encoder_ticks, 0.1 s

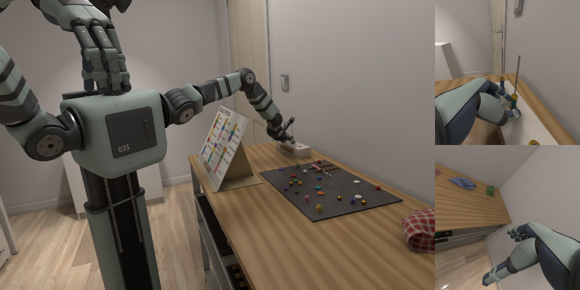R joints 158 27 53 78 75 -32 -44, 516 -220 467, 0 0 -100, 100 0 0, 81, tips 13 -10 103, 18 89 104, 3 90 105, -11 90 102. L joints 146 69 -47 79 35 27 93, 140 827 64, 34 70 -62, 90 -44 -1, 12, tips 13 -22 105, 13 -57 105, 6 -37 58, -8 -34 53. Torso joints 730. Base. Camera 886 -377 482, -70 65 -28, 70 71 -9
3849,2351,2650,2932,2900,1688,1549,81,13,-10,103,18,89,104,3,90,105,-11,90,102,3704,2831,1517,2952,2449,2351,3101,12,13,-22,105,13,-57,105,6,-37,58,-8,-34,53,730,0,0,2048

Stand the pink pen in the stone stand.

3849,2351,2650,2932,2900,1688,1549,81,13,-10,103,18,89,104,3,90,105,-11,90,102,3704,2831,1517,2952,2449,2351,3101,12,12,-22,105,13,-56,105,6,-37,59,-8,-34,54,730,0,0,2048
